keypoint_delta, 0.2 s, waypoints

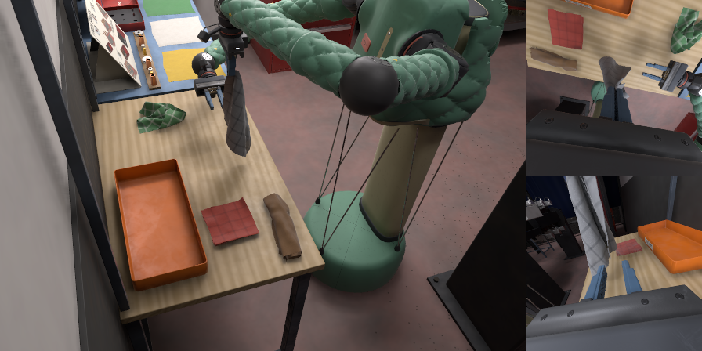R -110 992 1294, 31 17 -94, -95 0 -31, 28. L -56 768 1173, 0 100 0, -32 0 95, 2. Base. Camera 2011, 4 72 70, 100 -5 0

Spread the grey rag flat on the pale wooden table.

R501500500 L500500500501499496498499505 B500500500
